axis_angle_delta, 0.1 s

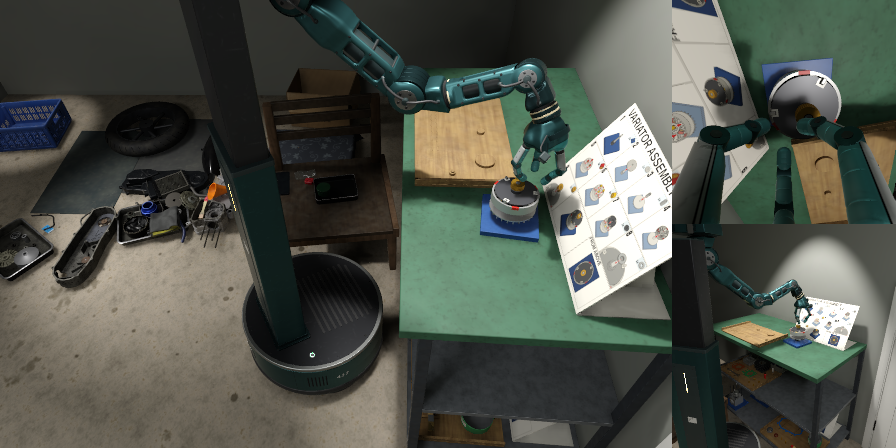R 480 -416 150, 0 0 -100, -29 96 0, 37, tips 0 -27 152, 23 13 153, -23 13 152. Base. Camera -289 -1076 964, 25 65 -72, 91 -42 -6

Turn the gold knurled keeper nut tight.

position: -1.0 0.5 0.6; gripper: 4.2; thumb: 0.0 -0.1 0.0; index: 0.2 0.2 0.0; middle: -0.2 0.2 0.0
base: 0.0 0.0 0.0
